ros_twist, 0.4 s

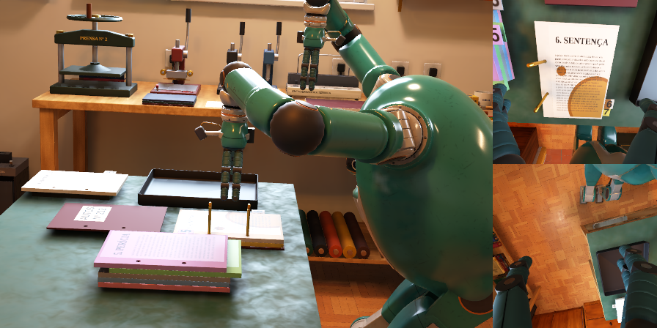R 308 -226 280, 0 0 -100, 0 100 0, 126, tips 0 -75 146, 12 74 147, -12 74 147. L 401 276 106, 1 0 -100, 21 -98 0, 126, tips 0 98 129, 12 -98 132, -12 -97 132. Base. Camera 69 1699 538, 20 -95 -25, -97 -22 5

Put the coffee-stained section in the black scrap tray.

right_twist: {linear: {x: 0.000, y: 0.000, z: 0.000}, angular: {x: 0.00, y: 0.00, z: 0.00}}
right_gripper: {position: 0.126}
right_thumb: {thumb_x: 0.000, thumb_y: 0.000, thumb_z: 0.000}
right_index: {index_x: 0.000, index_y: 0.000, index_z: 0.000}
right_middle: {middle_x: 0.000, middle_y: 0.000, middle_z: 0.000}
left_twist: {linear: {x: 0.000, y: 0.000, z: -0.040}, angular: {x: 0.00, y: 0.00, z: 0.00}}
left_gripper: {position: 0.126}
left_thumb: {thumb_x: 0.000, thumb_y: 0.000, thumb_z: 0.000}
left_index: {index_x: 0.000, index_y: 0.000, index_z: 0.000}
left_middle: {middle_x: 0.000, middle_y: 0.000, middle_z: 0.000}
cmd_vel: {linear: {x: 0.000, y: 0.000}, angular: {z: 0.000}}
